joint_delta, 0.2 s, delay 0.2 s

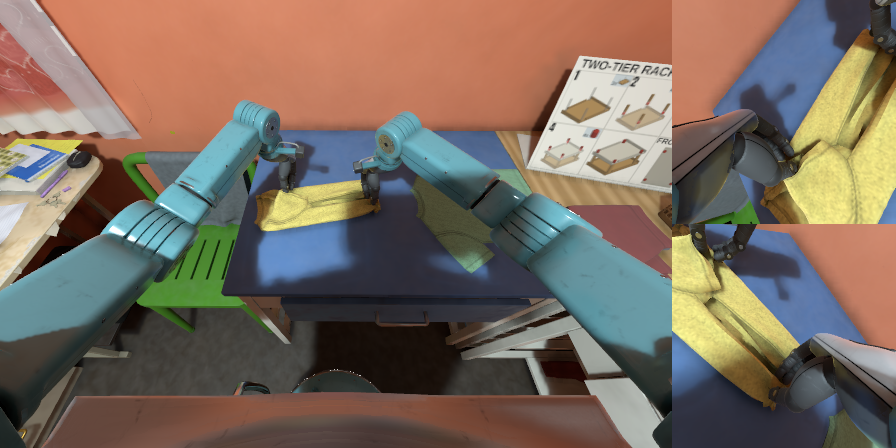R joints 68 14 -60 64 45 -78 28, 596 -97 812, -31 -8 -95, 92 23 -32, 16, tips 15 32 124, 21 63 125, 4 63 125. L joints 64 8 -39 56 30 -83 18, 624 134 822, -33 5 -94, -93 14 33, 10, tips 14 -37 123, 21 -59 124, 4 -64 125. Torso joints 271. Base. Head 0 55. Camera 155 0 1315, 57 0 -82, 0 -100 0

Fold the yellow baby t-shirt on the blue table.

R489541510569478549495515t500490501i500508500m500508500 L489533513568506515482520t502514501i499489501m501493500 E500500
